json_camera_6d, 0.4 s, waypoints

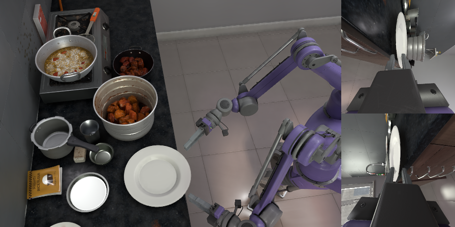R 69 140 1352, -68 70 -19, 18 42 89, 21. L 81 323 1218, -75 -34 57, -19 -71 -68, 19. Camera 1213, 1 -59 -81
{"right": {"position": [0.069, 0.140, 1.352], "rotation": [-0.707, -0.575, 0.413, 0.178, 0.420, 0.890], "gripper": 0.021}, "left": {"position": [0.081, 0.323, 1.218], "rotation": [-0.635, 0.620, -0.461, -0.194, -0.706, -0.681], "gripper": 0.019}}

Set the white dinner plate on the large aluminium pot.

{"right": {"position": [0.045, 0.163, 1.348], "rotation": [-0.707, -0.575, 0.412, 0.179, 0.418, 0.891], "gripper": 0.021}, "left": {"position": [0.055, 0.315, 1.237], "rotation": [-0.634, 0.620, -0.461, -0.195, -0.706, -0.681], "gripper": 0.019}}
